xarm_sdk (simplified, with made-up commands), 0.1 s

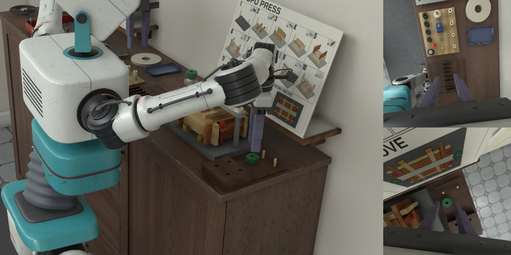R 483 -205 66, -1 0 -100, -42 -91 1, 45. L 371 331 183, 0 0 -100, 100 10 -1, 41. Base. Camera -438 -1458 913, 44 77 -46, 88 -48 5
right.set_servo_cartesian([483.0, -204.9, 65.6, 179.7, 0.4, -24.8])
right.set_gripper_position(298)
left.set_servo_cartesian([370.8, 330.6, 183.3, -179.7, 0.2, 95.6])
left.set_gripper_position(270)
base.move(0.0, 0.0, 0.0)

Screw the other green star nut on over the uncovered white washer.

right.set_servo_cartesian([483.6, -204.2, 54.6, 179.8, 0.2, -24.8])
left.set_servo_cartesian([370.6, 330.7, 183.7, -179.7, 0.1, 95.5])
base.move(-0.2, 0.0, 0.0)
